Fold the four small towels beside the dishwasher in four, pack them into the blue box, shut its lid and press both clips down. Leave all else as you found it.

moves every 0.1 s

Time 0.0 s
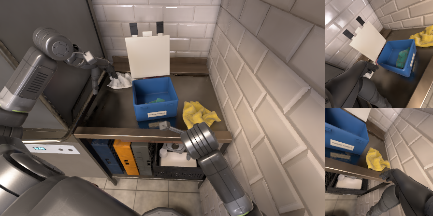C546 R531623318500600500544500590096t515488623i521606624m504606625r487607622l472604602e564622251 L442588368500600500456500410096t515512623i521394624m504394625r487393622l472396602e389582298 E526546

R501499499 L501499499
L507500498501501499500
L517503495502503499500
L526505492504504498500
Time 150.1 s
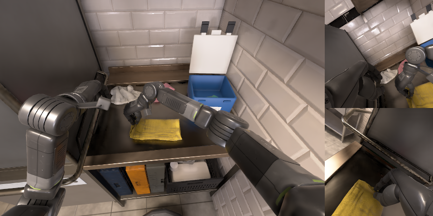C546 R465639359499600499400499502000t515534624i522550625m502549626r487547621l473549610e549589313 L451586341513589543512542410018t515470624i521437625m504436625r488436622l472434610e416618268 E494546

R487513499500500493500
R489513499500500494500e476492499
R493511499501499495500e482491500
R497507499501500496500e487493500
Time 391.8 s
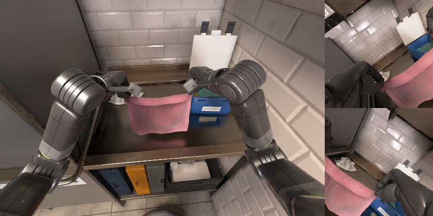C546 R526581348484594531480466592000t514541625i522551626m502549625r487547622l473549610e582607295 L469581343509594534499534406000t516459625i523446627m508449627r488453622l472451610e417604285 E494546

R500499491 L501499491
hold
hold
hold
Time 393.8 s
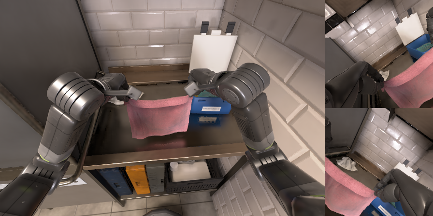C546 R526581346484594531480466592000t514541625i522551626m502549625r487547622l473549610e582607295 L469581340509594534499534406000t516459625i523446627m508449627r488453622l472451610e417605285 E494546

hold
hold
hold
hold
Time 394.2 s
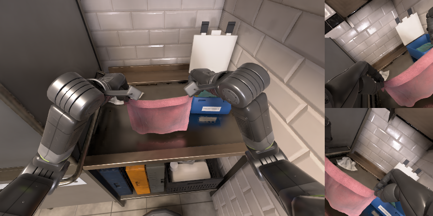C546 R526581346484594531480466592000t514541625i522551626m502549625r487547622l473549610e582607295 L469581340509594534499534406000t516459625i523446627m508449627r488453622l472451610e417605285 E494546

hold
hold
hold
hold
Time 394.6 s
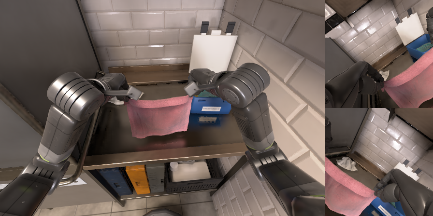C546 R526581346484594531480466592000t514541625i522551626m502549625r487547622l473549610e582607295 L469581340509594534499534406000t516459625i523446627m508449627r488453622l472451610e417605285 E494546

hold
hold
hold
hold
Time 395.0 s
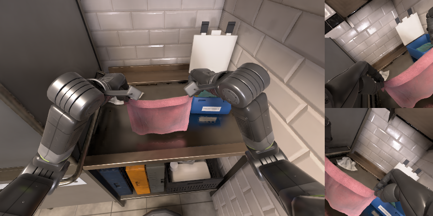C546 R526581346484594531480466592000t514541625i522551626m502549625r487547622l473549610e582607295 L469581340509594534499534406000t516459625i523446627m508449627r488453622l472451610e417605285 E494546

Le505503499
Le517511498
Le527516496
Le531516495
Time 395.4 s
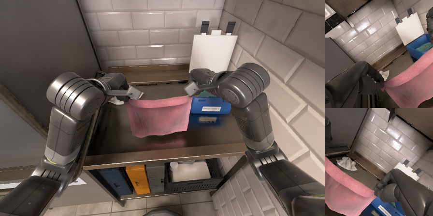C546 R526581346484594531480466592000t514541625i522551626m502549625r487547622l473549610e582607295 L469581340510594533499534406000t516459625i523446627m508449627r488453622l472451610e424609284 E494546

Le524511496
hold
hold
hold
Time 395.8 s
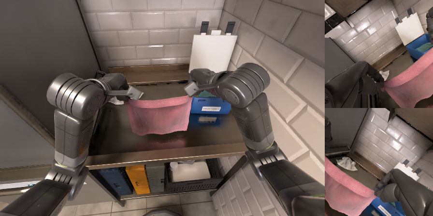C546 R526581346484594531480466592000t514541625i522551626m502549625r487547622l473549610e582607295 L469581340509594533499534406000t516459625i523446627m508449627r488453622l472451610e430612283 E494546

hold
hold
hold
hold
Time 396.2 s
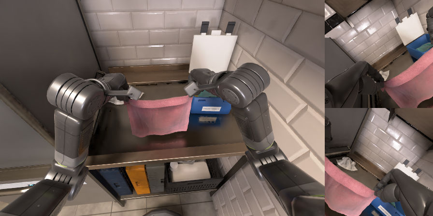C546 R526581346484594531480466592000t514541625i522551626m502549625r487547622l473549610e582607295 L469581340509594533499534406000t516459625i523446627m508449627r488453622l472451610e430612283 E494546

hold
hold
R500504498 L498505499e491501496
R500509498 L498513500500500501500e483502492
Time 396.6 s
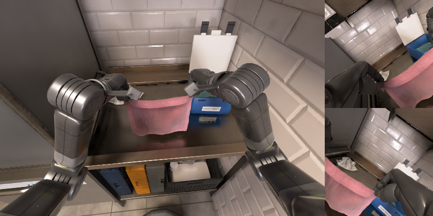C546 R526582346484594531480466592000t514541625i522551626m502549625r487547622l473549610e582608294 L469582340509594534499534406000t516459625i523446627m508449627r488453622l472451610e428612282 E494546

R499513500499500499500 L497518502499500501500e485505489
R499514503499500498500 L497520506499500501500
R499513508 L496518512499500501500
R499510512 L497514517
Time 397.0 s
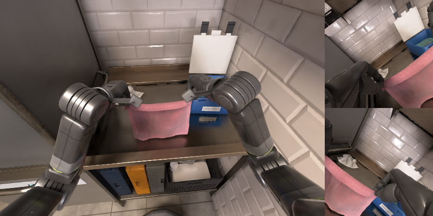C546 R526588348486594530479468592000t514541625i522551626m502549625r487547622l473549610e583611291 L468590344507594532499532405000t516459625i523446627m508449627r488453622l472451610e424614278 E494546

R498508517499500500500 L497509521499500500500
R498506520 L497507524
R497506521499500500500 L497507525
R497506521 L497508524499500500500
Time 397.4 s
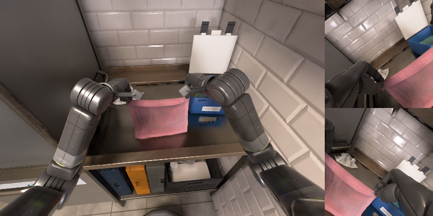C546 R525591357486595528479470593000t514541625i522551626m502549625r487547622l473549610e582610292 L466595354507595531499531405000t516459625i523446627m508449627r488453622l472451610e423613279 E494546

R497508522499500499500 L497509524
R498509522 L498509523
R498510521 L498511521500500500500
R497513521500500500500 L497513521
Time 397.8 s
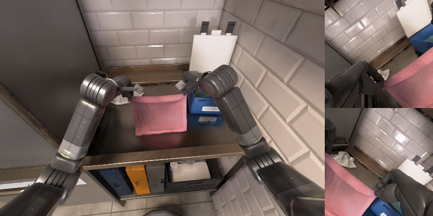C546 R524596367487595527479471593000t514541625i522551626m502549625r487547622l473549610e580609293 L465600365507595529498529404000t516459625i523446627m508449627r488453622l472451610e425612281 E494546

R497515520 L497514519499500500500
R498516519500500500500 L497515518
R498517519 L498515518
R498517518499500500500 L498515517e495495504
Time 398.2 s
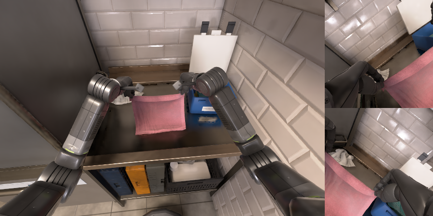C546 R523604376487596526479472594000t514541625i522551626m502549625r487547622l473549610e578610294 L464607374507596528498528404000t516459625i523446627m508449627r488453622l472451610e426611282 E494546

R498517518 L498516516500500500500e490492505
R498518518 L497517516e494494504
R498519517500500500500 L498518515499500499500
R498519516 L498517514
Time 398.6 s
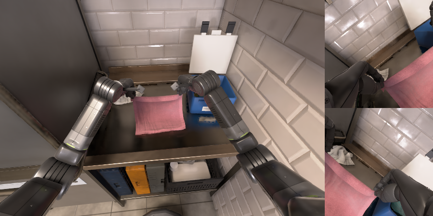C546 R522612384487596524478473594000t514541625i522551626m502549625r487547622l473549610e576610295 L464615381507596526498527404000t516459625i523446627m508449627r488453622l472451610e424609283 E494546

R498520516500500500500 L499517514
R498520516 L499518513500500500500
R498520515500500500500 L499519512e500495504
R498520515 L498519512e496492506
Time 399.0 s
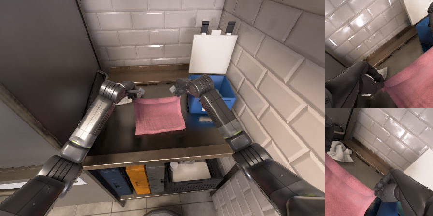C546 R521622392487596523478474594000t514541625i522551626m502549625r487547622l473549610e572610296 L463623387508596526498526403000t516459625i523446627m508449627r488453622l472451610e425608284 E494546

R498520515 L497519512e499494506
R498520513 L499519511500500500500
R499516510 L500515509
R500509506 L499509505
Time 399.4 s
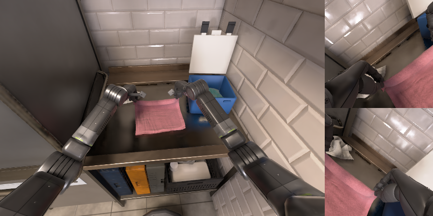C546 R520631398487596523478474594000t514541625i522551626m502549625r487547622l473549610e569609297 L463632392507596525498526403000t516459625i523446627m508449627r488453622l472451610e426607286 E494546

R500504502 L499503502
L500500499
hold
hold
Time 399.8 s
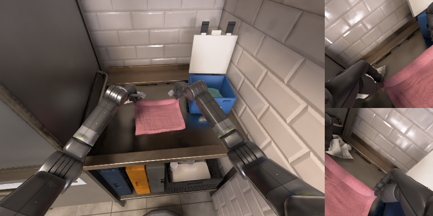C546 R520632399487596524478474594000t514541625i522551626m502549625r487547622l473549610e569609297 L462633393507596526498526403000t516459625i523446627m508449627r488453622l472451610e426607286 E494546

hold
hold
Le509504499
Le518509497
L500499499e521510496
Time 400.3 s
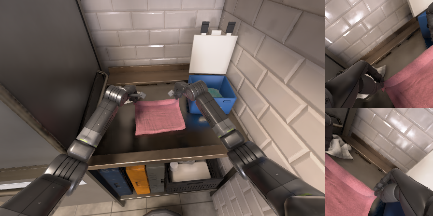C546 R520632399487596524478474594000t514541625i522551626m502549625r487547622l473549610e569609297 L462633393508596525498526403000t516459625i523446627m508449627r488453622l472451610e430609285 E494546

Le522509497
Le523508497
hold
R500498499 Le508501499
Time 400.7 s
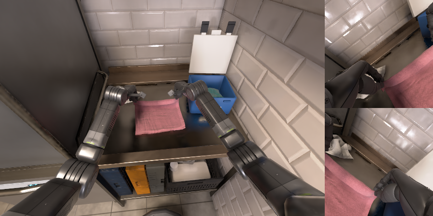C546 R520632399487596524478474594000t514541625i522551626m502549625r487547622l473549610e569609297 L462633393508596525498526403000t516459625i523446627m508449627r488453622l472451610e437612284 E494546

hold
hold
hold
R500499498 L500499498
R501500494499500499500 L501500494499499500500
